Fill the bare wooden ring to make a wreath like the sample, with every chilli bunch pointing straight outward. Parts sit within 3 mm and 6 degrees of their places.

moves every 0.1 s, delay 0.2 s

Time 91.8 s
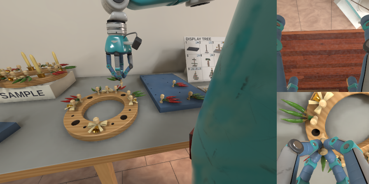C529 R476527328498600500402498478008t500489623i511500623m500511623r489500623e544462354 L400474192500600501561499579126t500573623i573500623m500427623r427500623e408435122 E447529

R462502472501460501500
R462503472500460501500
R464505473500461501500
R468508475501466501500
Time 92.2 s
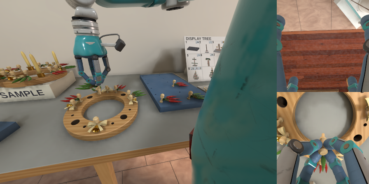C529 R461528317498600500427498431008t500489623i511500623m500511623r489500623e523464351 L400474192500600501561499579126t500573623i573500623m500427623r427500623e408435122 E447529

R474510479501472502500
R481511485501479501500
R490512492500487501500
R495509496500494501500
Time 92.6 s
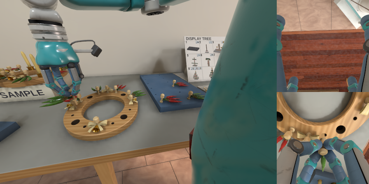C529 R448532308497600499467498406008t500489623i511500623m500511623r489500623e509469345 L400474192500600501561499579126t500573623i573500623m500427623r427500623e408435122 E447529

hold
R500499499500500500500
R501499500
hold
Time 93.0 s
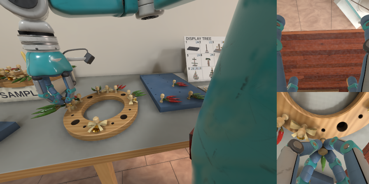C529 R445535306496600499475499403008t500489623i511500623m500511623r489500623e508471344 L400474192500600501561499579126t500573623i573500623m500427623r427500623e408435122 E447529

hold
R500503499500500499500
R500507499501500498500
R501508499
R501507499
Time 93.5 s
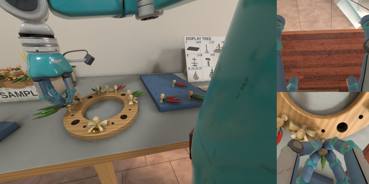C529 R445537306498600500475499403008t500489623i511500623m500511623r489500623e507472344 L400474192500600501561499579126t500573623i573500623m500427623r427500623e408435122 E447529

R501509500e499502499
R501510500
R500508500
R500506499
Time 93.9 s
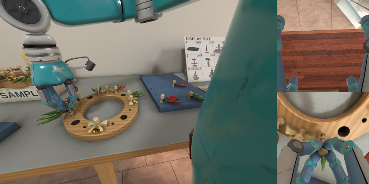C529 R445542306498600500475500403008t500489623i511500623m500511623r489500623e506474343 L400475192500600501561499579126t500573623i573500623m500427623r427500623e408435122 E447529

R500502500
R501500500
hold
hold
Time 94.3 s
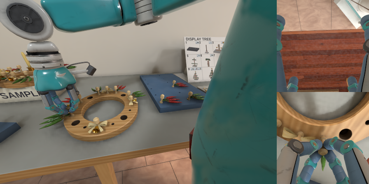C529 R445544306498600500475500403008t500489623i511500623m500511623r489500623e506475343 L400475192500600501561499579126t500573623i573500623m500427623r427500623e408435122 E447529

hold
hold
R501499499499500502500
R501499499498499504500t500506497i490499495m500491495r510499495
R501499499499499504500t500502499i496500499m500497499r503500499
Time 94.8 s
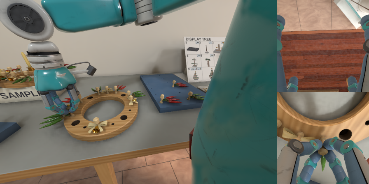C529 R445544306498600500475500403008t500489623i511500623m500511623r489500623e507475344 L400475192500600501561499579126t500573623i573500623m500427623r427500623e408435122 E447529

R500499499t500499500i501500500m500501500r499500500
Rt500498500i502500500m500502500r498500500
Rt500497500i503500500m500503500r497500500
Rt500496500i504500500m500504500r496500500
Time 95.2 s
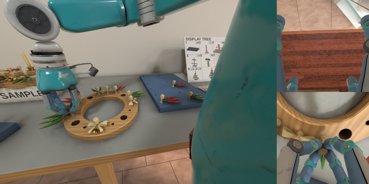C529 R445544306494600499476497403012t500488623i513500624m500513623r487500623e508475344 L400475192500600501561499579126t500573623i573500623m500427623r427500623e408435122 E447529

Rt500488500i513500499m500511500r488500500
Rt500488500i513500499m500512500r488500500
hold
Ri505500500
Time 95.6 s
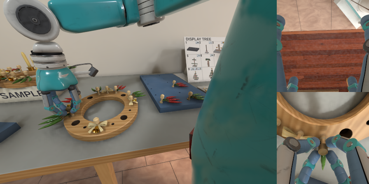C529 R445544306494600499476497403031t500477623i522500623m500521623r479500623e508475344 L400475192500600501561499579126t500573623i573500623m500427623r427500623e408435122 E447529

hold
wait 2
R501498500
R501497500
R500494500
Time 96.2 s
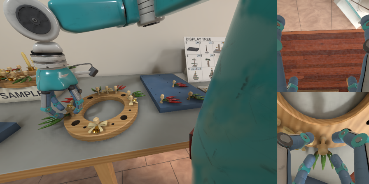C529 R445544306494600499476497403039t500474623i526500623m500527623r474500623e508475344 L400475192500600501561499579126t500573623i573500623m500427623r427500623e408435122 E447529

R500491500500500499500
R500487499501500497500
R500485499501501495500
R500487499501500496500
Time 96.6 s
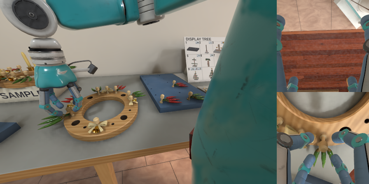C529 R445540306497600500476499403039t500474623i526500623m500527623r474500623e508474344 L400475192500600501561499579126t500573623i573500623m500427623r427500623e408435122 E447529

R501491499
R501495500500500499500
hold
hold
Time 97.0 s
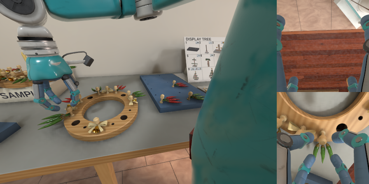C529 R446537306500600500476500403039t500474623i526500623m500527623r474500623e506471343 L400475192500600501561499579126t500573623i573500623m500427623r427500623e408435122 E447529

R504492502500504500500
R510485505500510500500
R520484510501519500500
R529486515500528500500
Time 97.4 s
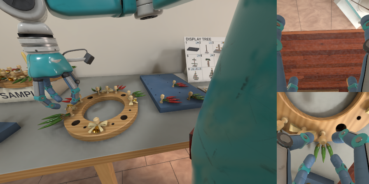C529 R447534307500600500469500405039t500474623i526500623m500527623r474500623e508470344 L400475192500600501561499579126t500573623i573500623m500427623r427500623e408435122 E447529

R535489519500535500500
R538493521500538500500e540490515
R539495521500539500500e542489512
R540497521500540500500
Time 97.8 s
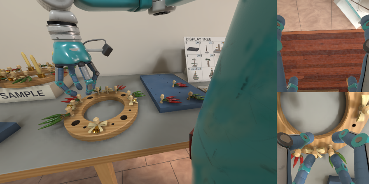C529 R462530315500600500428500431039t500474623i526500623m500527623r474500623e523466351 L400475192500600501561499579126t500573623i573500623m500427623r427500623e408435122 E447529

R541498521500540499500
R540497522500540499500
R539499521500540499500
R539499521500540499500
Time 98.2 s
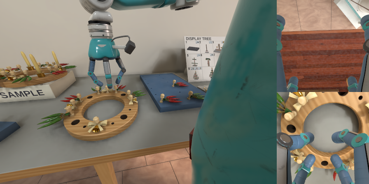C529 R481529325500600500400500491039t500474623i526500623m500527623r474500623e544462354 L400474192500600501561499579126t500573623i573500623m500427623r427500623e408435122 E447529

R539499521500540500500
R540499521500540500500
R540498522500539499500
R539498522501539499500
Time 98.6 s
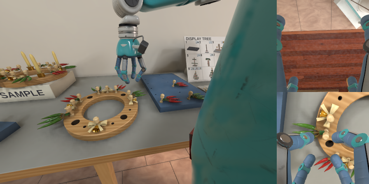C529 R496529333500600500410500543039t500474623i526500623m500527623r474500623e564458352 L400474192500600501561499579126t500573623i573500623m500427623r427500623e408435122 E447529

R539499521501540500500
R540499521500540500500
R540499521500539499500
R539499522500539499500
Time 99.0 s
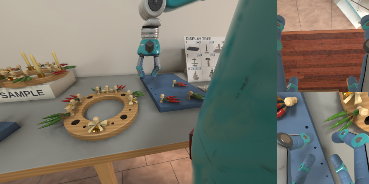C529 R516529344500600500457500590039t500474623i526500623m500527623r474500623e582453344 L400474192500600501561499579126t500573623i573500623m500427623r427500623e408435122 E447529

R539500522500540500500
R539501521500539500500
R538503521500538500500
R535505519500535499500
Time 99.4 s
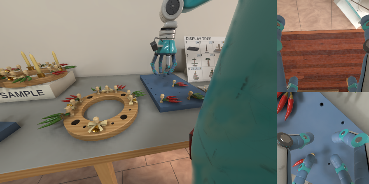C529 R531529352500600500508500600039t500474623i526500623m500527623r474500623e594447334 L400474192500600501561499579126t500573623i573500623m500427623r427500623e408435122 E447529

R530508516501530499500
R524510513501524500500
R515510508500515500500
R508510504500507500500
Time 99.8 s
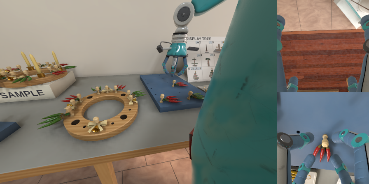C529 R545534360500600500554500584039t500474623i526500623m500527623r474500623e599444328 L400474192500600501561499579126t500573623i573500623m500427623r427500623e408435122 E447529

R503506502500503500500
R501502500
hold
hold
